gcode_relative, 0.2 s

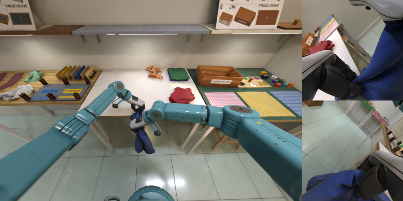R 432 67 794, 0 0 -100, 8 100 0, 0, tips -5 47 118, 19 35 119, 8 49 126. L 577 73 802, 1 0 -100, -3 100 0, 4, tips 15 -35 125, 21 -52 126, 3 -54 126. Base. Head -1 46. Camera 160 -2 1339, 70 -1 -72, -2 -100 0

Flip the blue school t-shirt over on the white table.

T2 G91 G1 X-0.1 Y0.2 Z-0.4 A0.0 B0.0 C0.0 S0.0
